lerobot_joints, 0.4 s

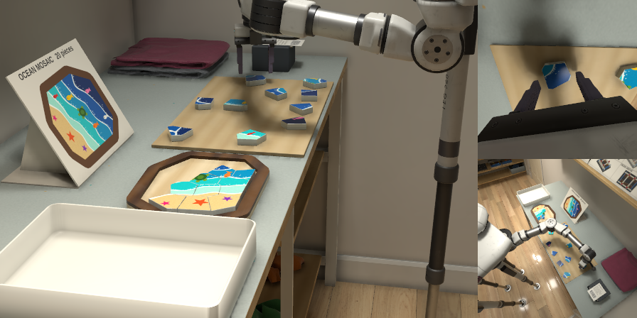R joints 24 98 93 78 82 89 -2, 517 -536 52, 0 0 -100, -99 16 0, 70. Torso joints 550. Base. Camera 939 1526 626, -16 -91 -37, -98 18 -2
{"j1.pos": 23.6, "j2.pos": 97.6, "j3.pos": 92.7, "j4.pos": 77.9, "j5.pos": 82.0, "j6.pos": 88.8, "j7.pos": -2.2, "grip.pos": 63, "t1.pos": 550.0, "forward.pos": 0.0, "left.pos": 0.0, "turn_left.pos": 0.0}

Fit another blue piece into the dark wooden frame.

{"j1.pos": 23.2, "j2.pos": 97.1, "j3.pos": 93.1, "j4.pos": 78.5, "j5.pos": 82.4, "j6.pos": 88.2, "j7.pos": -2.4, "grip.pos": 63, "t1.pos": 550.0, "forward.pos": 0.0, "left.pos": 0.1, "turn_left.pos": 0.0}
